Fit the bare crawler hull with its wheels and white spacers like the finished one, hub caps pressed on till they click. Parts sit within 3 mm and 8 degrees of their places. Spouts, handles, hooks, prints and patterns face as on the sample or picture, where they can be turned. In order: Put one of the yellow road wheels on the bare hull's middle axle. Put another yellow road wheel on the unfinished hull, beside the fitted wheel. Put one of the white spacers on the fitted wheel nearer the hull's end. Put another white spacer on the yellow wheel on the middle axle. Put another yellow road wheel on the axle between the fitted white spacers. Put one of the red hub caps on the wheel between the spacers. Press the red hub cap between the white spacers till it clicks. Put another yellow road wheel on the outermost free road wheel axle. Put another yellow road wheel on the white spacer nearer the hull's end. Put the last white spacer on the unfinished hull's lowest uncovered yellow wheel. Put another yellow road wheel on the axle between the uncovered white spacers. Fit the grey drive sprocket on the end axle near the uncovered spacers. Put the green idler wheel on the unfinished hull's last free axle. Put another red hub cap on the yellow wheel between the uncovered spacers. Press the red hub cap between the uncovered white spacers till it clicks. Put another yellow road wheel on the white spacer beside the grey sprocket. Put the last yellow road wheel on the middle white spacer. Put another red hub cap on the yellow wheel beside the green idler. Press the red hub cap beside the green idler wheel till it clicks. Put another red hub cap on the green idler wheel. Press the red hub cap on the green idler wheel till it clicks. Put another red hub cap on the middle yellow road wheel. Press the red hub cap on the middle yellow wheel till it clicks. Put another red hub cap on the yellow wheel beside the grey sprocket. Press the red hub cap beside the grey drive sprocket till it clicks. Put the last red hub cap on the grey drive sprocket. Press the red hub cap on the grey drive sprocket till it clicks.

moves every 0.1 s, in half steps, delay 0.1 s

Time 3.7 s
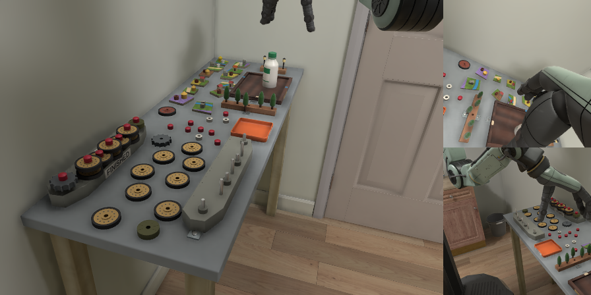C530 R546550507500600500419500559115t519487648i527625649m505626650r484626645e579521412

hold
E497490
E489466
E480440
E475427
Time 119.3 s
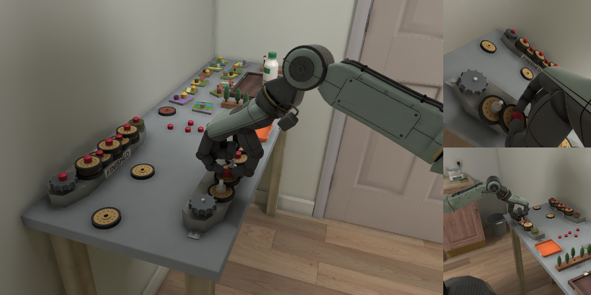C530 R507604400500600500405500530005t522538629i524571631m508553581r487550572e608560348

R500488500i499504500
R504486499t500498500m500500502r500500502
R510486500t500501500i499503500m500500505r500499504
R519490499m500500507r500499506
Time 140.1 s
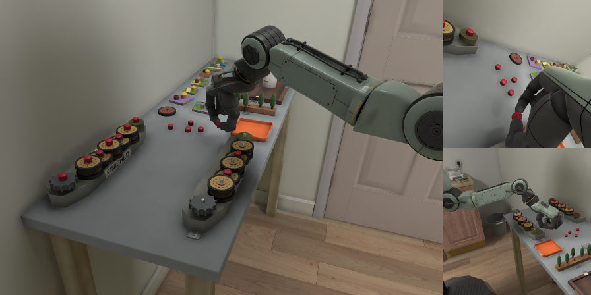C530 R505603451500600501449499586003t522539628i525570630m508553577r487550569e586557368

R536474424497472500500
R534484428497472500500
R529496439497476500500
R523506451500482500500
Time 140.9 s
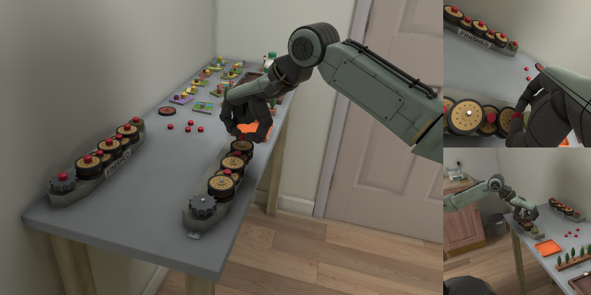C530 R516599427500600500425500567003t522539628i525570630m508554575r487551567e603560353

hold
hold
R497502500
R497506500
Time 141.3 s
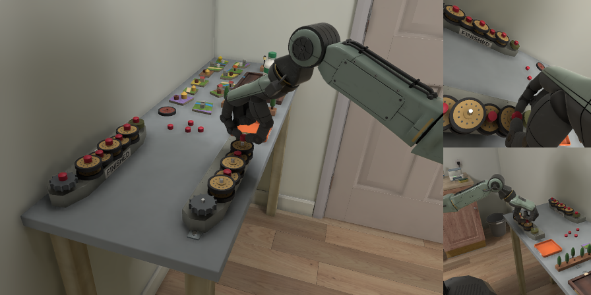C530 R516599427500600500425500567003t522539628i525570630m508554575r487551567e603560353

R498510501
R500510500
R500506500
hold
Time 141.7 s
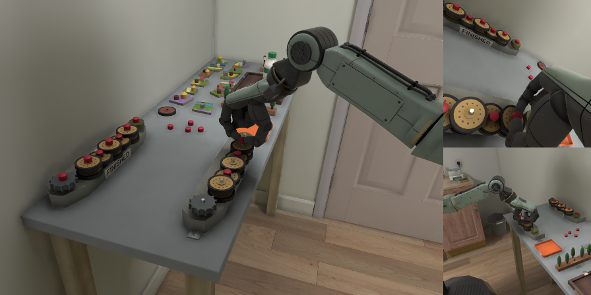C530 R516601427500600500425500567003t522539628i525570630m508554575r487551567e603560353

R500502500
R500504500
hold
hold
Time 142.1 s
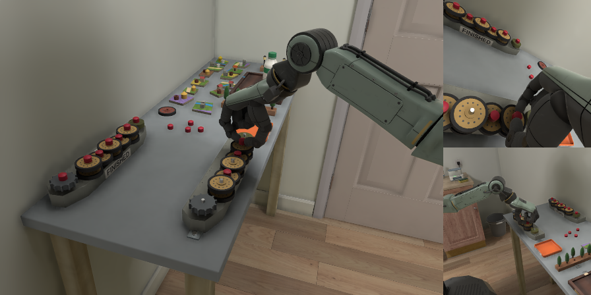C530 R516601427500600500425500567003t522539628i525570630m508554575r487551567e603560352

hold
R500502500t501502499i500498499
R500504500t500500499i500499500
Rt500499500i500501500
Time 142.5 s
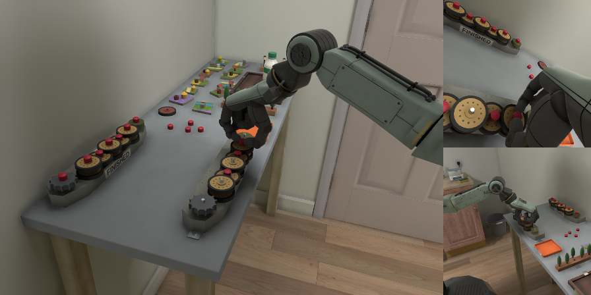C530 R516602427500600500425500567004t522539628i525570630m508554575r487551567e603560352

R500498500t500499500
Rt500499500i500502500
R500496500t500499500
R500492500t500496500i500504500
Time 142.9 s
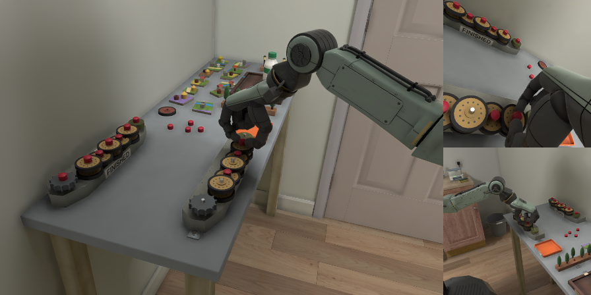C530 R516601427500600500425500567006t522538628i525572630m508554575r487551567e603560352

R502488499t500497500m500500501r500500501
R503486498t500499500i499504500m500499506r500498506
R508486494i499502500m500498509r500499507
R517490490m500498509r500500508
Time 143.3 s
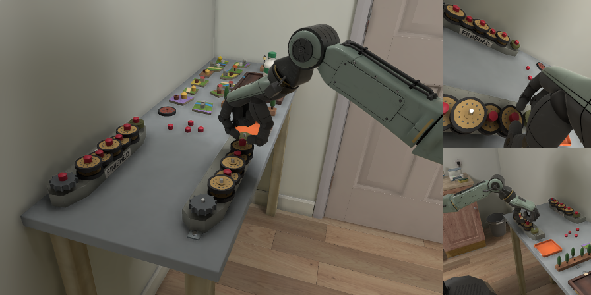C530 R517598427500600500425500567010t522535628i524576630m508552581r487550572e603560352

R523494488m499500507r500499507
R517502493m499501505
R506508498m500501504r500498503
R502514499
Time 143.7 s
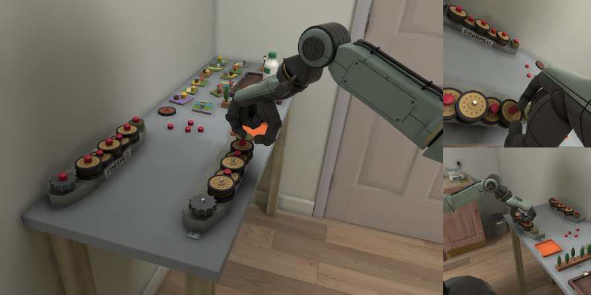C530 R520598425500600500425500567010t522536628i524576630m508552588r487549579e606560350

R502518499r500500501
R503526498
R505538494i499501502
R508546491i499502504
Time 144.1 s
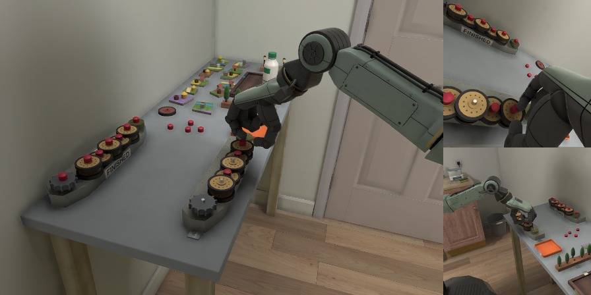C530 R520600425498600501426498567009t522536628i524575627m508552589r487548579e606560349

R510550490i499502506
R511550487
R511548487
Ri498503509
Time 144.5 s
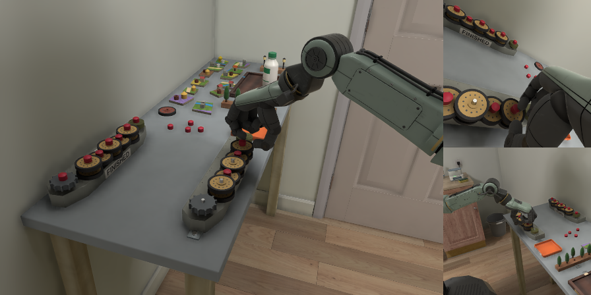C530 R520601426496600502426495567009t522536628i524575625m508552589r487548580e607560348

Ri498503510
R511546487i498504511
R509530488i498505511
R507514492i497506511
R502502496
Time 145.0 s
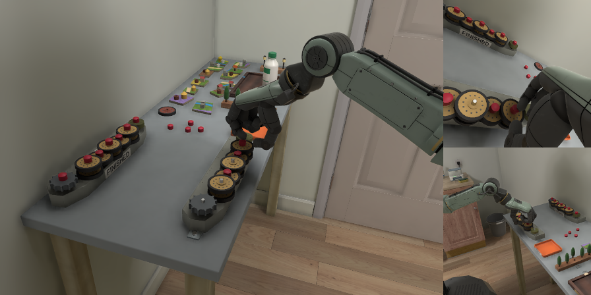C530 R520600425496600502426496567009t522536628i524575628m508552589r487548580e607560348

R500490497
R498488501i498506505
R493488510i499505502
R477490527i500501498
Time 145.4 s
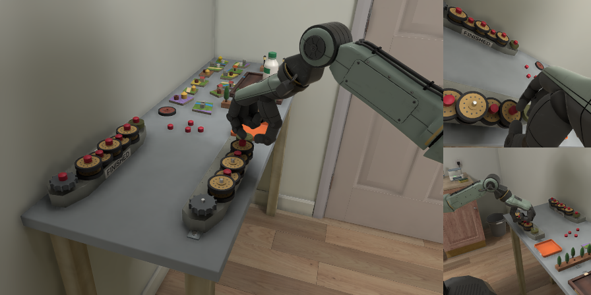C530 R520597425500600500425500567011t522536628i522580637m508552589r487548580e605560351

R460492544500502500500i501497495
R446496562i501496494
R436500574500504500500i501497496
R431500578
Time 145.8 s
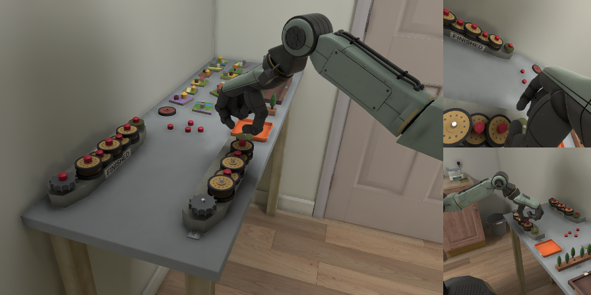C530 R510595436500600500426500568010t522536628i523577631m508552589r487548580e593559363

R432500577503502500500
R432506577503504500500
R432514577
R436526572501502502500
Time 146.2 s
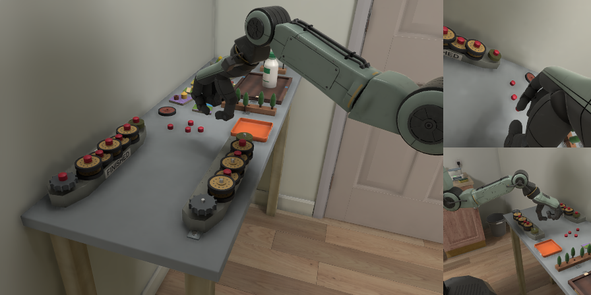C530 R497596451501600500428501569010t522536628i523577631m508552589r487548580e581554374

R443536564501502502500
R457538549
R469532532503502500500
R485520516
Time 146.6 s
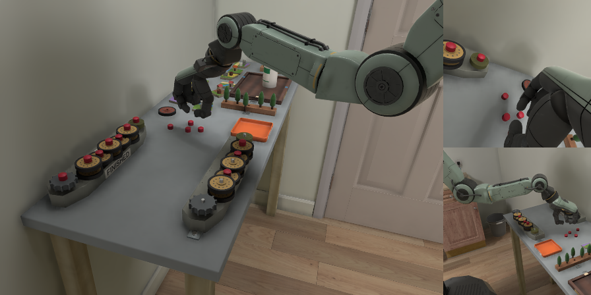C530 R484603465501600499429501570010t522536628i523577631m508552589r487548580e569546387

R494508505
hold
hold
R502522499
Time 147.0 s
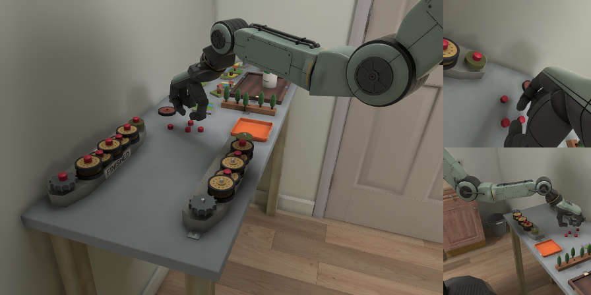C530 R482606468501600500429501571010t522536628i523577631m508552589r487548580e567544389

R501544502
R501548502
R500538500i500498500
R500524500t500503500i501495500
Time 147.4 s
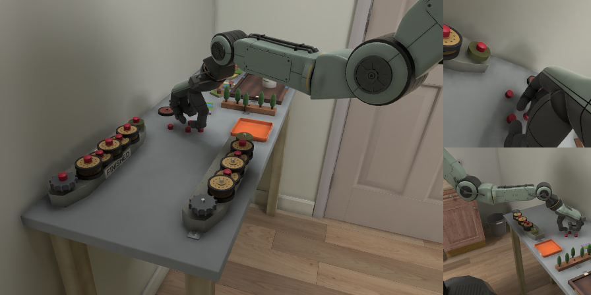C530 R482614468501600500429501571010t522536628i523577631m508552589r487548580e567544389

R500514500
Rt500504500i501495500
Ri500495500
Rt500499500i500498500
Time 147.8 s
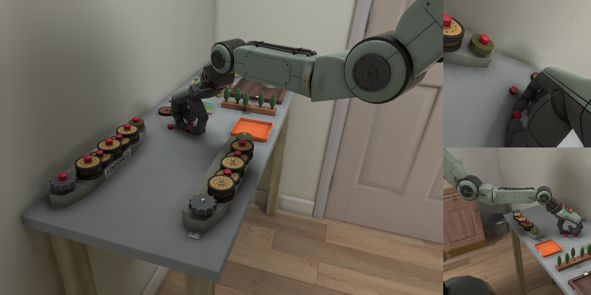C530 R482616468500600500429500571004t522539629i525571630m508552589r487548580e566543390

Rt500499499m500500499
Rt501502498i501498498m500500496r500500497
Ri500498499r500500496
R500498497t500505499i500497499m500500496
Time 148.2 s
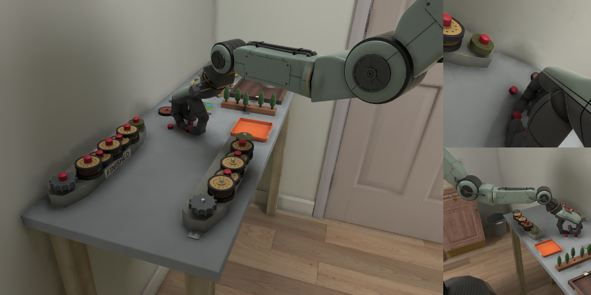C530 R482616468500600500429500571004t523538628i525570629m508553586r487549577e566543390

R500490497m500500496r500500497
R503482498i501496499m500500496r500500497
R510478493500496500500t500502500i500497500m500500496r500500497
R526468481500490500500t500501500i500498500m500500497r500500497
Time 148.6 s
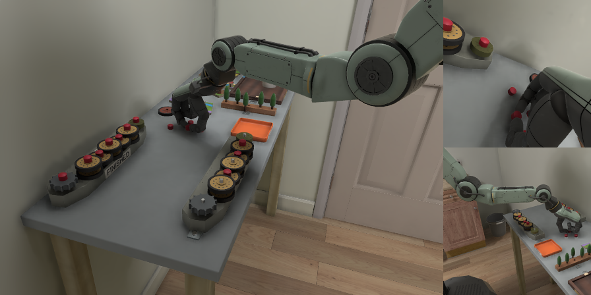C530 R483614467500600500429500570003t522540628i524570630m508553582r487549574e567544389

R542458469500484500500t501501500i500498499r500501498
R556452459500478500500m500500501
R566452452498474501500t501502499i501497498m500500501
R569460449497474500500t500503499r500501500
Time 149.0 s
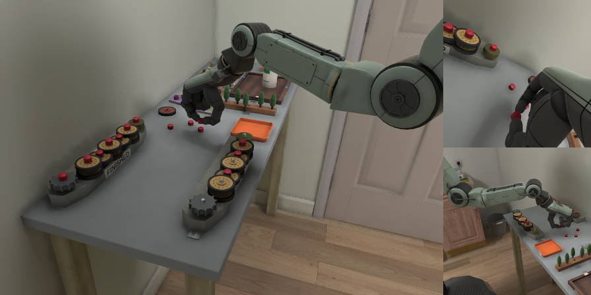C530 R493604460500600501420499560004t522539629i524570631m508553581r487549571e576550382

R571470448499472498500m500501498r500501499
R571484448499472498500t500504498i500496498m500501497r500501498
R569496449497474500500r500501497
R560504456497476500500t501505498i501495498m500500497
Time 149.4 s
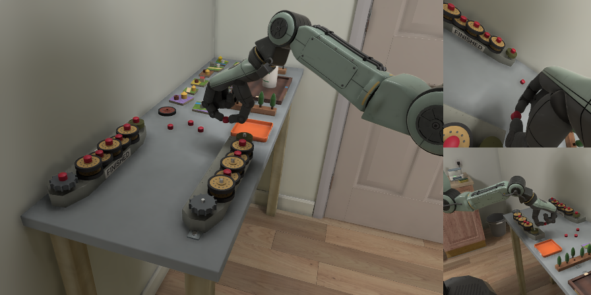C530 R508599448499600501410499543003t522539628i524570630m508554579r487551570e588556373

R548508465499480498500
R531510478499488498500
R515512489499494498500
R505506496t500503499i500496498
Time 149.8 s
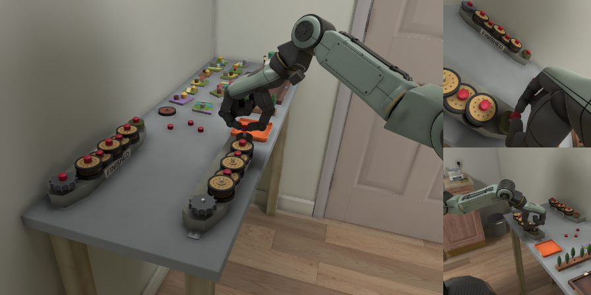C530 R517600442499600501405499531003t522539628i525569630m508553576r487551568e595558366

Rt500502500i500498499m500500501r500500501
R500500500497500500500m500500503r500499502
Rm500500504r500499503
Rr500499503
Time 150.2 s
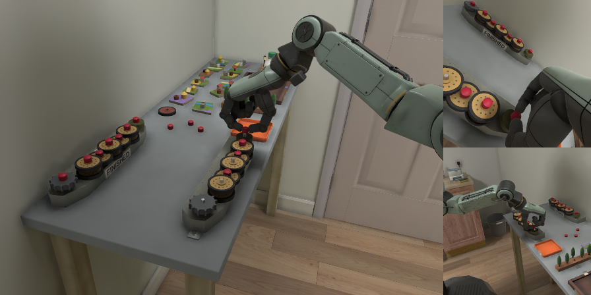C530 R518601441500600500405500530004t522539629i524570630m508553578r487551570e595558366

hold
R501502502m500499502
hold
R500508503
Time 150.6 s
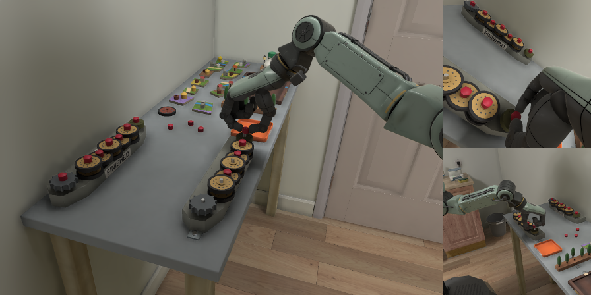C530 R518601441500600500405500530003t522539629i524570630m508552581r487550572e595558366

R500512503
hold
hold
R502500499
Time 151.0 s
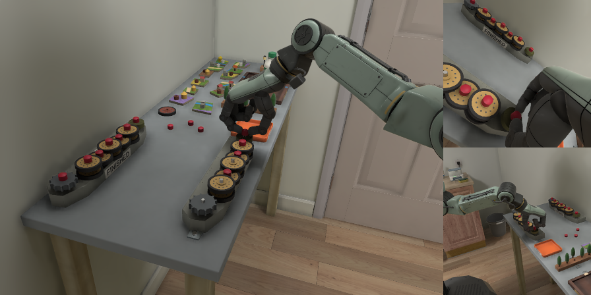C530 R518603442500600500405500530003t522539629i524570630m508552582r487550572e595558366

R502504499
hold
hold
hold
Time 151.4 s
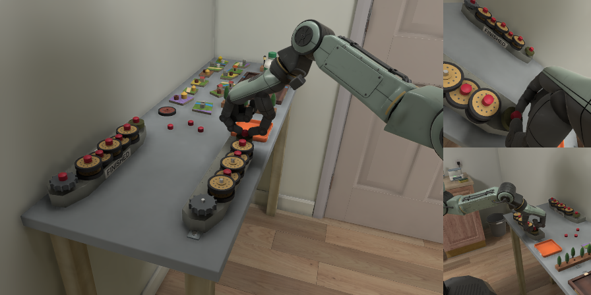C530 R518603442500600500405500531003t522539629i524570630m508552582r487550572e595558366

hold
R500502500t500501500i500498500
R500504500t500499500i500499500
Ri500501500
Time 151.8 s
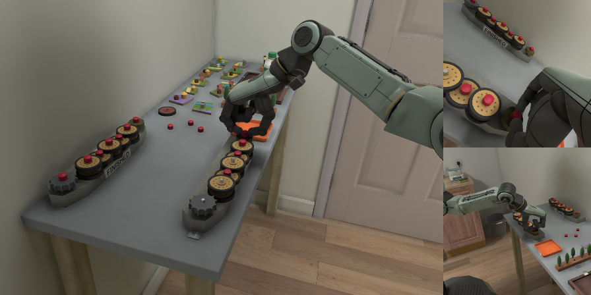C530 R518604442500600500405500531003t522539629i524570631m508552582r487550572e595558366

R502498499t500499500
Rt500499500
R500496500t500498500i500501500
R500492500t500496500i499504499
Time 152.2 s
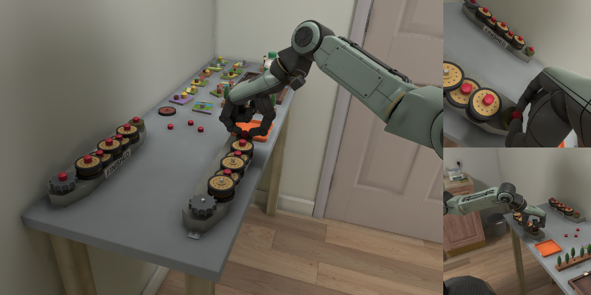C530 R518603442500600500405500531006t522538629i524572631m508552582r487550572e595558366

R500488500t500498500
R503486500i499504499m500500501r500500501
R509486498i500502500m500500504r500499504
R519490496m500500506r500499506
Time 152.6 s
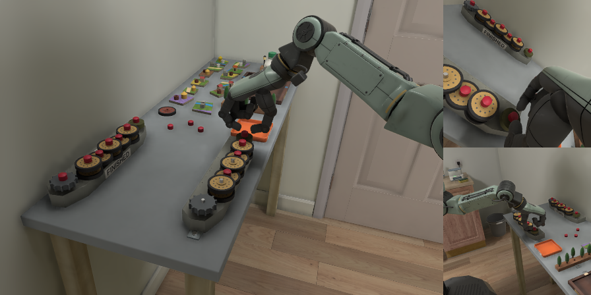C530 R519600442500600500405500530010t522536629i524576630m508552583r487550573e595558366

R525496497
R518504497t500501500m500500504r500499504
R506508498
R502512499
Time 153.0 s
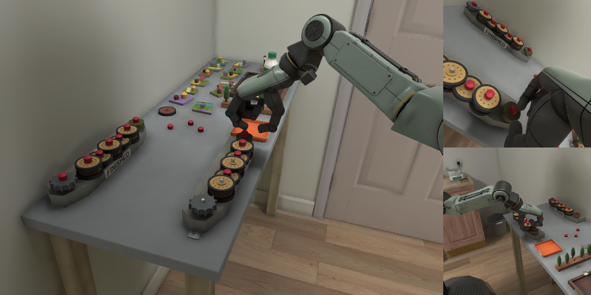C530 R522601441500600500405500530009t522536629i524577630m508552589r487548579e597559364

R502518499
R503528498
R506540495i499501503
R508548491
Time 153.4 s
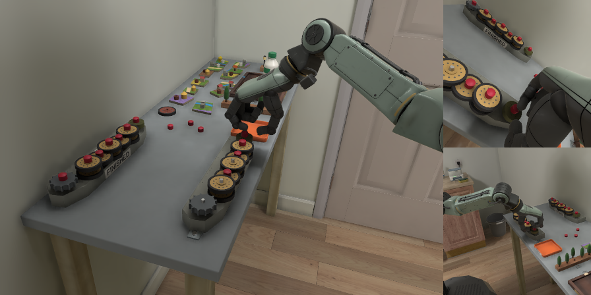C530 R522602441498600501405497531008t522536629i524575626m508552589r487548579e597559364

R510554490i498502506
R512554489i498502508
Ri498502508
Ri498503509
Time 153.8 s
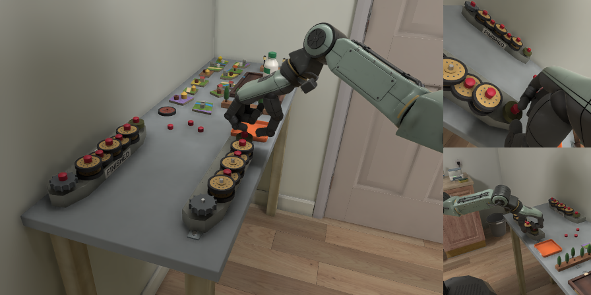C530 R521603441495600501405495531008t522537629i525575624m508552589r487548579e598559363

Ri498503510
R512548489i498504511
R511532492i497505512
R508516494i497505512
R505500496
